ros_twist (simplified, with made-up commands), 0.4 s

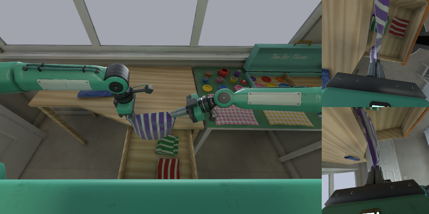R 452 -58 935, 1 86 -50, -100 1 0, 2. L 444 122 933, -1 -5 -100, -100 0 1, 2. Base. Head 0 52. Camera 130 -1 1402, 61 0 -79, 0 -100 0

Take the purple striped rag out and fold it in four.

right_twist: {linear: {x: 0.000, y: 0.000, z: 0.000}, angular: {x: 0.00, y: 0.00, z: 0.00}}
right_gripper: {position: 0.000}
left_twist: {linear: {x: 0.000, y: 0.000, z: 0.000}, angular: {x: 0.00, y: 0.00, z: 0.00}}
left_gripper: {position: 0.000}
cmd_vel: {linear: {x: 0.000, y: 0.000}, angular: {z: 0.000}}
head: {pan: 0.00, tilt: 0.00}
